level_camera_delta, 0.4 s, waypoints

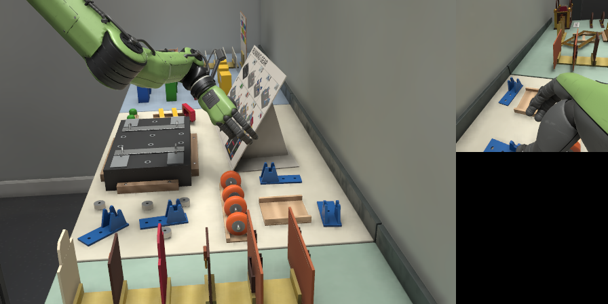R 37 430 1120, 62 77 13, 14 5 -99, 42, tips 15 18 124, 23 75 125, 6 76 125, -10 40 66. Base. Camera 566, -1 39 92, 100 3 0

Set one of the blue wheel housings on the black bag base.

R548562506507499509501t500499501i500499500r500500500 B500500500
